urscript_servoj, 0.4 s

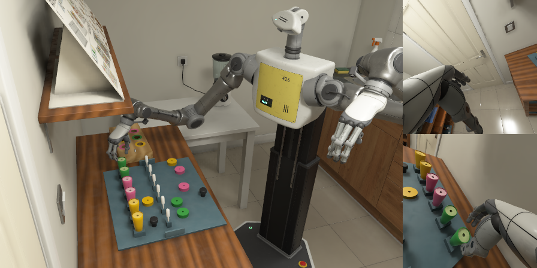R joints 18 31 8 98 34 -81 -5, 635 -468 988, 0 0 -100, 99 14 0, 52, tips 13 17 134, 26 85 135, 6 84 135, -11 43 71. L joints 29 93 13 117 91 -93 36, 510 484 1427, 0 0 -100, -100 0 0, 104, tips 9 10 133, 25 -112 135, 7 -113 135, -11 -113 131. Torso joints 880. Base. Camera 1328 794 1901, -60 -63 -49, -73 68 2
servoj([0.3054, 0.5340, 0.1463, 1.7115, 0.5993, -1.4126, -0.0944]) # right
rq_move(128) # right
set_thumb([0.013, 0.017, 0.134]) # right
set_index([0.026, 0.085, 0.135]) # right
set_middle([0.006, 0.084, 0.135]) # right
set_ring([-0.011, 0.043, 0.071]) # right
servoj([0.5064, 1.6204, 0.2190, 2.0488, 1.5917, -1.6290, 0.6233]) # left
rq_move(0) # left
set_thumb([0.009, 0.010, 0.133]) # left
set_index([0.025, -0.112, 0.135]) # left
set_middle([0.007, -0.113, 0.135]) # left
set_ring([-0.011, -0.113, 0.131]) # left
set_torso([0.880])
set_base([0.000, 0.000, 0.0000])

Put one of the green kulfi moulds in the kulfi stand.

servoj([0.2872, 0.5008, 0.1389, 1.6529, 0.5755, -1.3400, -0.1333]) # right
rq_move(153) # right
set_thumb([0.014, 0.023, 0.134]) # right
set_index([0.026, 0.078, 0.135]) # right
set_middle([0.006, 0.077, 0.135]) # right
